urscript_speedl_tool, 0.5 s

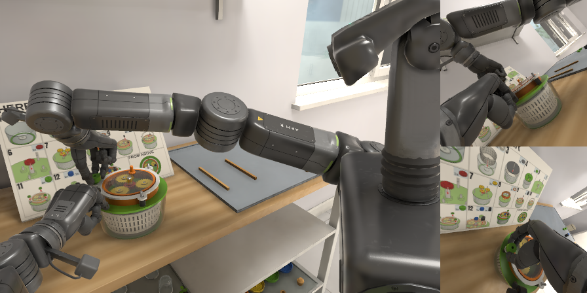R -284 337 579, 0 100 0, 15 0 99, 17, tips 15 30 124, 24 62 125, 6 63 125, -10 43 56, -22 42 51. L -240 372 504, 12 64 76, -10 77 -63, 0, tips 21 -44 80, 17 -51 125, 6 -44 74, -10 -40 66, -22 -39 60. Base. Camera 467, 1 40 92, 100 -2 0

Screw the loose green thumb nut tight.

speedl(in_tool([0.000, 0.000, 0.000, 0.00, 0.00, -1.15]), a=5) # right
rq_move(175) # right
set_thumb([0.000, -0.022, 0.003]) # right
set_index([0.001, 0.018, 0.002]) # right
set_middle([0.000, 0.016, 0.002]) # right
set_ring([0.000, -0.003, 0.005]) # right
set_little([-0.001, -0.001, 0.004]) # right
speedl(in_tool([0.000, 0.000, 0.000, 0.00, 0.00, 0.00]), a=5) # left
rq_move(255) # left
set_thumb([0.000, 0.000, 0.000]) # left
set_index([0.000, 0.000, 0.000]) # left
set_middle([0.000, 0.000, 0.000]) # left
set_ring([0.000, 0.000, 0.000]) # left
set_little([0.000, 0.000, 0.000]) # left
set_base([0.000, 0.000, 0.000])
